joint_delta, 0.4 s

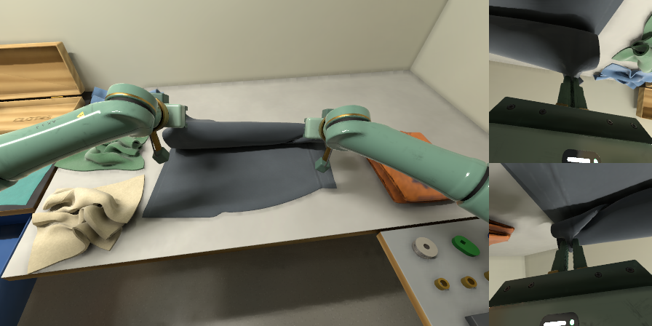R joints 74 31 -76 91 44 -76 87, 680 -147 890, 77 2 -64, -3 100 -1, 10. L joints 71 48 -67 110 52 -85 89, 627 230 940, 77 2 -64, -3 100 0, 3. Torso joints 274. Base. Head 6 49. Camera 171 8 1306, 66 6 -75, 10 -100 0

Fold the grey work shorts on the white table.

R475526480558471482550495 L431540482589434486571497 B500500500
